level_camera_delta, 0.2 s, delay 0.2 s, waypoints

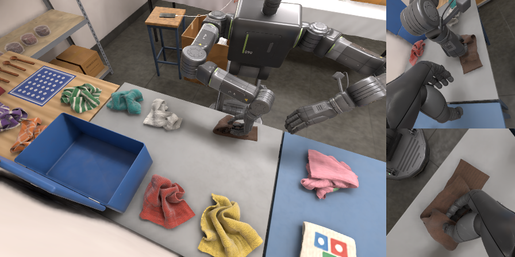R 176 693 475, -72 64 28, 60 77 -23, 7, tips 16 37 124, 21 58 125, 5 59 125, -12 54 122, -28 55 109. L 408 587 398, 0 100 0, 100 0 1, 55, tips 14 -12 125, 21 -82 125, 4 -82 126, -13 -82 122, -28 -85 109. Base. Camera 1514, 0 84 54, 100 0 0

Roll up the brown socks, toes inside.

R502501501496499492498t499500500i499500500m500501500r500504500l500505500 L499500500500501500499t500500500i500500500m500500500r500499500l500500500 B500499500
